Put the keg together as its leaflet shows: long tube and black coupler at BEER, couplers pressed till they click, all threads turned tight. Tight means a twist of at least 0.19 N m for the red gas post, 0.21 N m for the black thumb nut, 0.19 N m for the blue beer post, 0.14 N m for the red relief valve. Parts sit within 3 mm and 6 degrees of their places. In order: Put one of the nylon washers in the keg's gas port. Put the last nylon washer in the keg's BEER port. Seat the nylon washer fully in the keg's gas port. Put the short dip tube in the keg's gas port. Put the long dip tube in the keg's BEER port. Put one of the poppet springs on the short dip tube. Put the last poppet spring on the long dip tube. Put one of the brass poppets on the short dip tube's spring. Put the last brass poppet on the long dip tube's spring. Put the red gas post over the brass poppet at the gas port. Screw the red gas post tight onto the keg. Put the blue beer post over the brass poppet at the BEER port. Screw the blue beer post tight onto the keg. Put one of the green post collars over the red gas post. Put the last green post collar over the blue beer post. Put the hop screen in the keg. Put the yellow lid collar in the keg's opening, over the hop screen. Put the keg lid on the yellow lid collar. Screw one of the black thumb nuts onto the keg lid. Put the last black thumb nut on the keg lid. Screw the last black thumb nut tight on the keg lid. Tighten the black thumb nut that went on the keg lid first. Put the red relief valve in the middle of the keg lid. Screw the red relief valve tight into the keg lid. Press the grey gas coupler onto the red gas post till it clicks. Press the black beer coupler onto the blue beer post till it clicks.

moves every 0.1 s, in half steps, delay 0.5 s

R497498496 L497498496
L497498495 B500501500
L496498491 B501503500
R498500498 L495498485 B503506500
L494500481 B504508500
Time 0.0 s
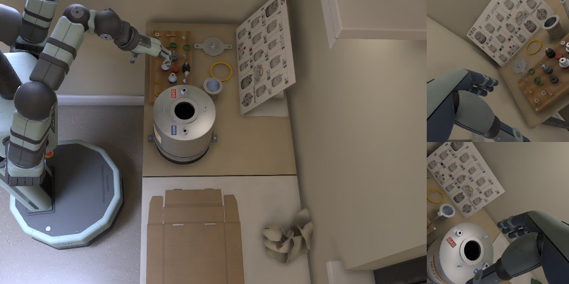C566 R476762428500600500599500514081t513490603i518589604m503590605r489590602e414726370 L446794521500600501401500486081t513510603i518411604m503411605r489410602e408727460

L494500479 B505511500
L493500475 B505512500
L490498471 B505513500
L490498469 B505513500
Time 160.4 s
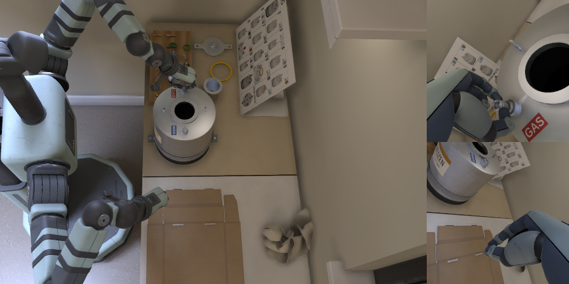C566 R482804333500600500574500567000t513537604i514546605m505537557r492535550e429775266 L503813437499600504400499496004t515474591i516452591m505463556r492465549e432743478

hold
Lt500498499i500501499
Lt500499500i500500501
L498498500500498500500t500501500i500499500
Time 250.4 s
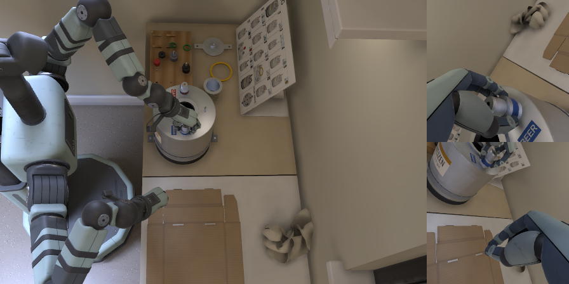C566 R482804333500600500574500567000t513537604i514546605m505537557r492535550e429775267 L505812398501600501404500527026t513483605i520445606m504443604r492464547e438736452

L495500497498520500500
hold
hold
L498498500500500500500
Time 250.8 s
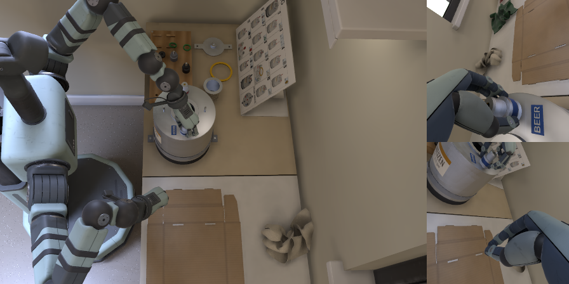C566 R482804333500600500574500567000t513537604i514546605m505537557r492535550e429775267 L505812398501600501439500580026t513483605i520445606m504444604r492464547e441742464

hold
hold
Lt500484496i499507498
L498498500
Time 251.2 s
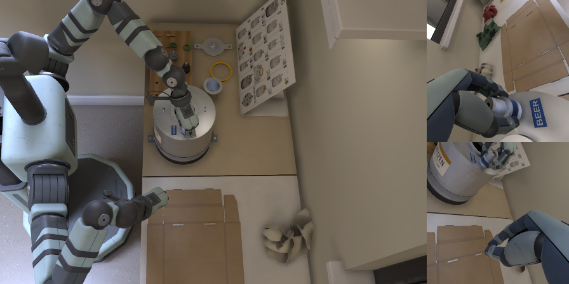C566 R482804333500600500574500567000t513537604i514546605m505537557r492535550e429775267 L505812398501600500446500584026t513483605i520445606m504444604r492464547e442743465

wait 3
Lt500485497
L498500498t500493499i499503499m500502499
L497502496t500501500i500499500m500499500
hold
hold
Lt501500500i500498500m500499500
L498500500i500498500m500498500
Lt501503500i500494500m500494500r500500501
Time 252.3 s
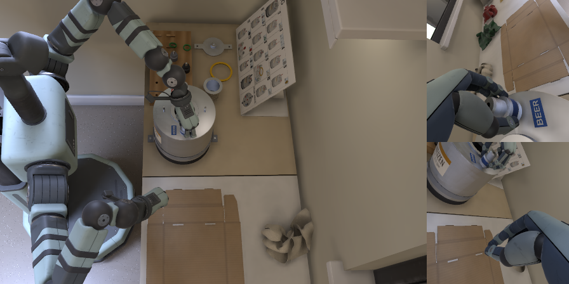C566 R482804333500600500574500567000t513537604i514546605m505537557r492535550e429775267 L505812398501600500446500584027t513484605i520445606m504444604r492464547e442743465

Lt500507500i500488500m500491501r500501504
Lt500511500i500486500m501488501
Lt500510500i500487500m501488501r500501504
Li500491500m501491500r500501504
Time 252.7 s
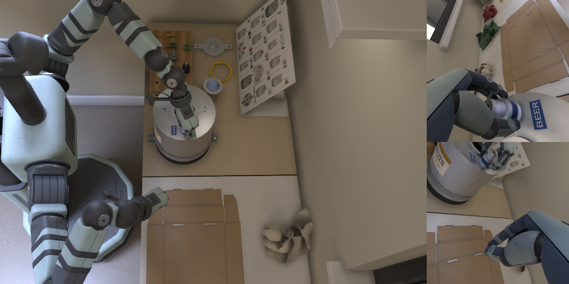C566 R482804332500600500574500567000t513537604i514546605m505537557r492535550e429775267 L505812397501600500446500584031t512487605i520444606m504442604r492464547e442743464

Lt500501500r500501504
Lr500501503
Lr500501502
L498498500
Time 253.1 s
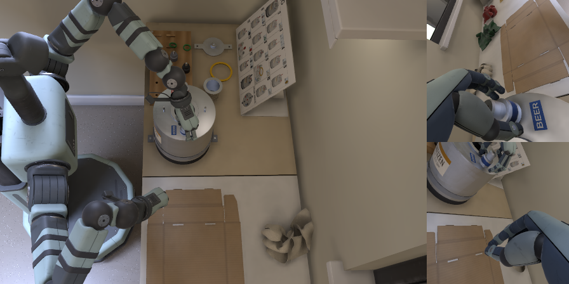C566 R482804332500600500574500567000t513537604i514546605m505537557r492535550e429775267 L505813397501600500446500584051t513495605i520431606m505432605r492465550e442743464

L500496498r500500501
L501494496
L503494493
L505494493500502502500
L506494491
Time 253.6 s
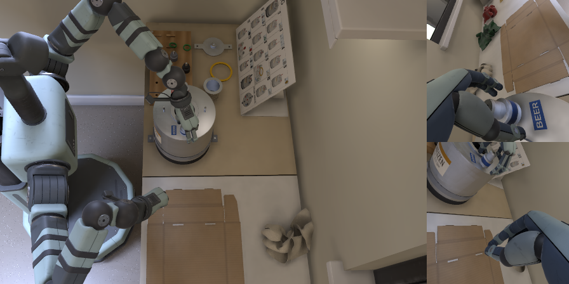C566 R482804332500600500574500567000t513537604i514546605m505537557r492535550e429775267 L505813397501600500446500584061t513497605i520424606m506425605r492466555e442743464

L511494494498500500500
L516496501
L521498502t499496500
L523500493
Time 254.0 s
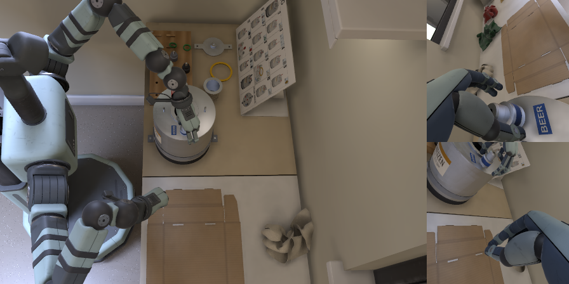C566 R482804333500600500574500567000t513537604i514546605m505537557r492535550e429775267 L506812396501600500446500584061t513497605i520424606m506425605r492466556e442743463

L520500486t497492500
L514498477t498490501
L503498473t501489501
L492498471t505490501
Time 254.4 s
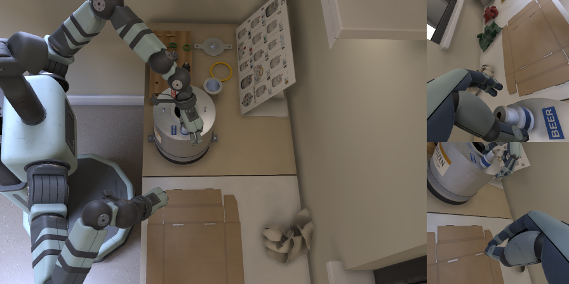C566 R482804333500600500574500567000t513537604i514546605m505537557r492535550e429775267 L509811395500600500447500585066t515502604i520424606m506425605r492466556e445744461

L483498475t508491501
L476500481t511494501
L469502490t512499501
L467500501t511504500
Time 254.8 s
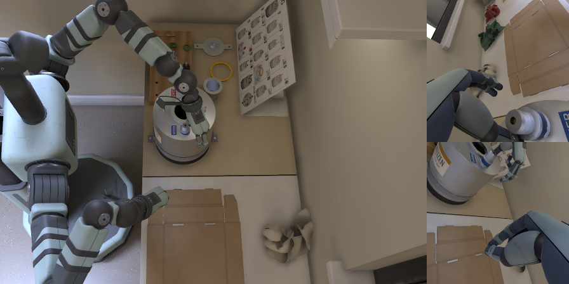C566 R483804333500600499574501567000t513537604i514546605m505537557r492535550e429775267 L513811392500600500447500585064t507501604i520424606m506425605r492466556e447745458

L472498512t506506500
L477500519t501507500
L486500521t497506500
L495500524t495505500
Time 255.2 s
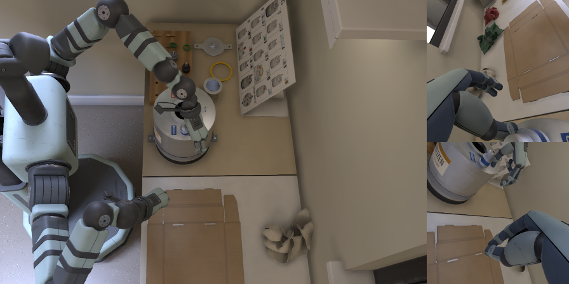C566 R483804332500600500574500567000t513537604i514546605m505537557r492535550e429775266 L511811387500600500447500585051t510488604i520424606m506425605r492466556e447745455

L501500524t495503500
L507498523t494503500
L516498519t494501500
L523500512t494500500
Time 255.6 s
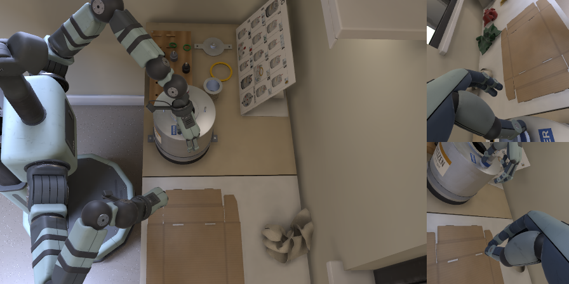C566 R482804333500600500574500567000t513537604i514546605m505537557r492535550e429775267 L505811390500600500447500585058t518495605i520424606m506425605r492466556e444743459

L523500501t495498500
L521500492t497496500
L515498485t499494500
L510498480t501493500
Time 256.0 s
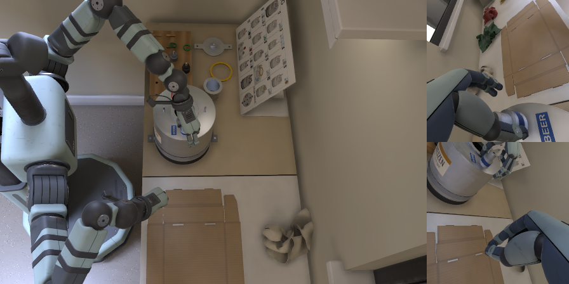C566 R482804333500600500574500567000t513537604i514546605m505537557r492535550e429775267 L506811394500600500446500584063t515499605i520424606m506425605r492466556e443743461

L501498475t504493500
L493500475t506493501
L483500477t509494501
L476500481t511496501
